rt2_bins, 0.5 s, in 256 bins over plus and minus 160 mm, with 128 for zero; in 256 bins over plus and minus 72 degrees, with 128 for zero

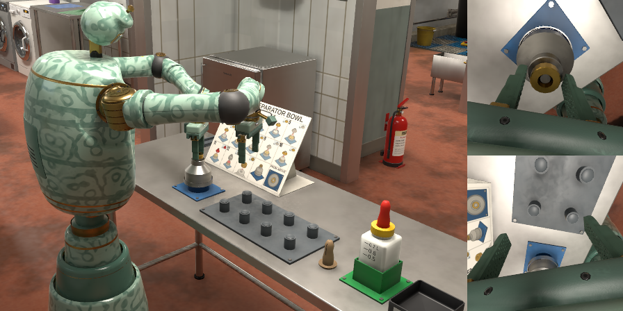R 473 -242 194, 0 1 -100, -81 -58 -1, 97. L 394 -30 134, 1 -1 -100, -70 -72 0, 47. Base. Camera -401 -1679 873, 46 80 -38, 87 -49 1

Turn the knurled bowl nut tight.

0 128 128 128 128 128 128 30 128 129 129 128 129 216 146 128 128 128
